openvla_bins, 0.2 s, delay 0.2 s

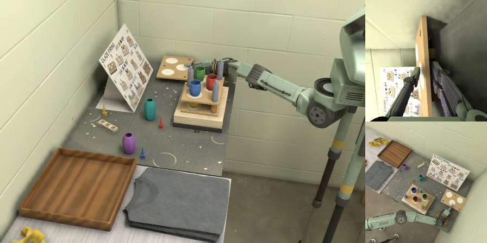R 32 -293 2314, -90 -3 44, 21 85 49, 28. Base. Camera 1158, 3 -81 -59

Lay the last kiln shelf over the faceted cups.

128 128 128 128 128 129 1 128 128 128
